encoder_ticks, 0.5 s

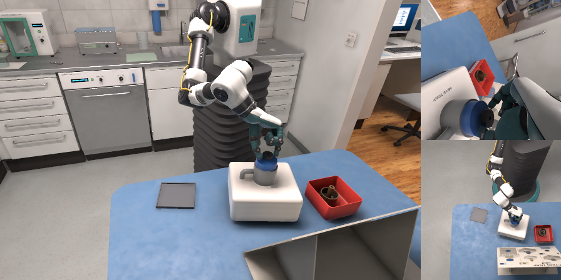R joints 32 29 95 57 -89 -72, 573 -327 193, 45 -14 -88, 29 96 -1, 21, tips 15 22 124, 15 73 125, 6 44 74, -10 40 66, -21 39 59. Torso joints 452. Base. Camera 969 -798 623, -69 47 -55, 55 83 2
2415,2381,3128,2692,1041,1233,21,15,22,124,15,73,125,6,44,74,-10,40,66,-21,39,59,452,0,0,2048

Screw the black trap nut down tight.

2608,2381,2792,2876,798,700,21,15,22,124,15,72,125,6,44,75,-10,39,65,-22,39,59,452,0,0,2048
